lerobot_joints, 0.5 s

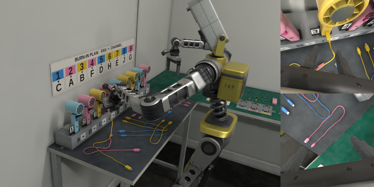R joints 96 73 -93 107 93 -92 -23, 405 -358 226, 0 0 -100, 83 -55 0, 110. L joints 50 68 -60 106 65 -51 16, 511 298 142, 53 -22 -82, -38 -92 0, 42. Torso joints 460. Base. Camera -254 1376 808, 43 -82 -39, -87 -49 6
{"right_j1.pos": 96.1, "right_j2.pos": 73.2, "right_j3.pos": -93.2, "right_j4.pos": 106.9, "right_j5.pos": 92.7, "right_j6.pos": -92.0, "right_j7.pos": -22.9, "right_grip.pos": 100, "left_j1.pos": 49.6, "left_j2.pos": 68.1, "left_j3.pos": -60.4, "left_j4.pos": 106.1, "left_j5.pos": 65.2, "left_j6.pos": -51.4, "left_j7.pos": 15.7, "left_grip.pos": 39, "t1.pos": 460.1, "forward.pos": 0.0, "left.pos": 0.0, "turn_left.pos": 0.0}

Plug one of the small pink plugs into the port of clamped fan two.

{"right_j1.pos": 96.1, "right_j2.pos": 73.1, "right_j3.pos": -93.2, "right_j4.pos": 106.8, "right_j5.pos": 92.6, "right_j6.pos": -92.0, "right_j7.pos": -22.9, "right_grip.pos": 100, "left_j1.pos": 49.8, "left_j2.pos": 67.8, "left_j3.pos": -59.3, "left_j4.pos": 90.9, "left_j5.pos": 97.1, "left_j6.pos": -60.3, "left_j7.pos": -46.1, "left_grip.pos": 39, "t1.pos": 460.1, "forward.pos": 0.1, "left.pos": 0.0, "turn_left.pos": 0.0}
